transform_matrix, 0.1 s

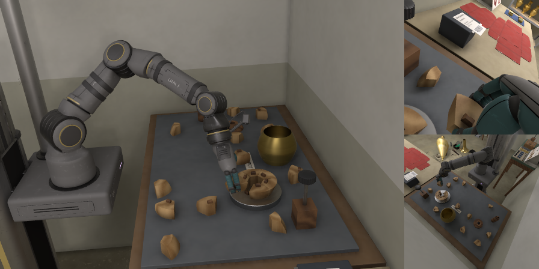R 530 -164 112, 24 15 -96, -7 -98 -17, 30, tips 12 17 105, 18 60 106, 4 59 106. Base. Camera 427 -1000 694, 2 89 -46, 100 -5 -5
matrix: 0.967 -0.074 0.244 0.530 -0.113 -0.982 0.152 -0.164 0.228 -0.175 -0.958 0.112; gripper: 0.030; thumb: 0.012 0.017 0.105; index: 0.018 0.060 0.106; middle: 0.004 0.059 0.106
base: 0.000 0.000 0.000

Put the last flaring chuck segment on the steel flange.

matrix: 0.928 -0.260 0.268 0.535 -0.296 -0.950 0.103 -0.154 0.228 -0.175 -0.958 0.111; gripper: 0.016; thumb: 0.013 0.029 0.103; index: 0.018 0.052 0.104; middle: 0.004 0.056 0.105
